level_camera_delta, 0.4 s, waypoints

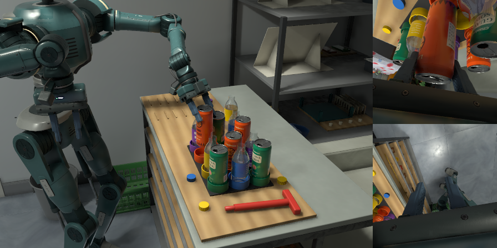R -293 430 779, 0 100 0, -97 0 -23, 36. L 57 565 1143, 42 79 -45, 73 0 68, 57. Base. Camera 763, -1 46 89, 100 2 0

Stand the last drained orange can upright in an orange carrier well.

R500500500499500500500 L498558500501500500498 B500500500
